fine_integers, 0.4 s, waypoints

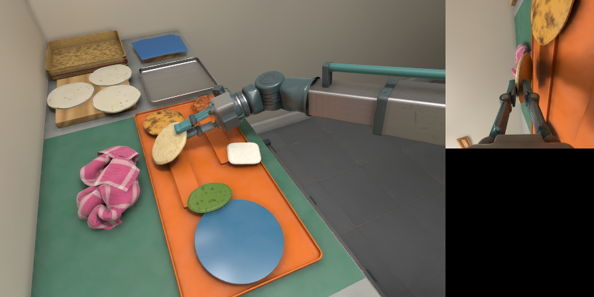R 649 552 79, 8 96 -27, -2 -27 -96, 13. Camera 169 643 498, 66 -26 -71, -38 -92 -2
64913,55184,7874,-18423,761,-532,1252

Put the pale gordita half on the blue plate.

64945,54738,10274,-17760,727,-558,848
